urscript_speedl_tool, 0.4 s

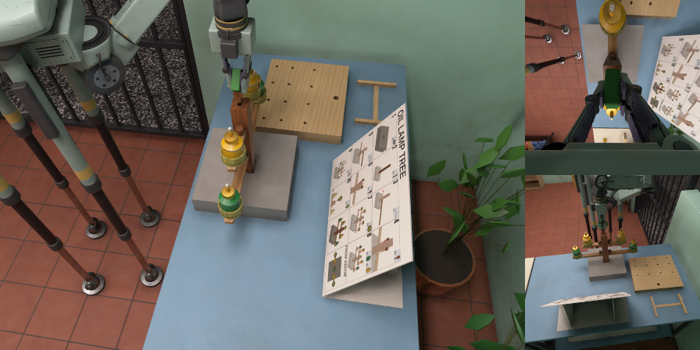R -78 652 719, 0 100 0, 99 0 -15, 19. Base. Camera 1033, -3 82 58, 100 4 0

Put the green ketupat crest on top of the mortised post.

speedl(in_tool([0.003, 0.000, 0.029, -0.01, -0.02, 0.02]), a=5)
rq_move(224)
set_base([0.000, 0.000, 0.000])
